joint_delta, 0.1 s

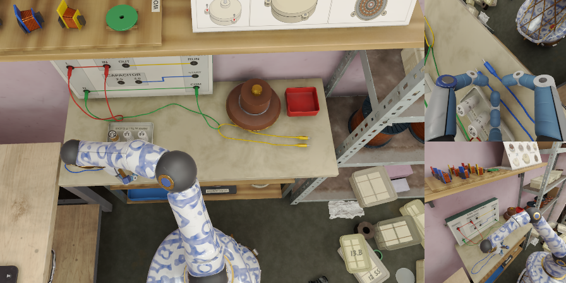R joints -2 40 57 97 130 -94 158, 427 182 36, 5 -54 -84, -7 84 -54, 27, tips 0 -21 133, 18 11 133, -19 11 133. Torso joints 478. Base. Camera 55 -16 1129, 36 -4 -93, -13 -99 -1

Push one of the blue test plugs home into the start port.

R532482486543499539491500t500500501i500500500m501500500 T499 B500500500
